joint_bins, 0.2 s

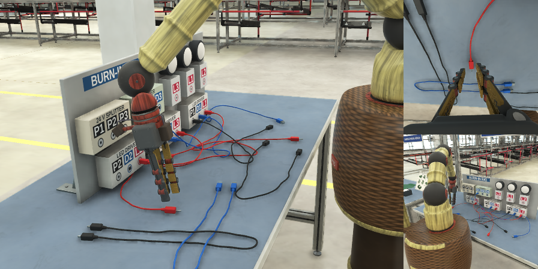R joints -15 47 22 66 6 55 -156, 667 197 64, -19 4 -98, -24 -97 0, 30. Torso joints 276. Camera 572 1162 558, 1 -94 -35, -100 1 -4

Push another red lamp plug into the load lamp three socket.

130 137 127 121 128 128 119 58 128
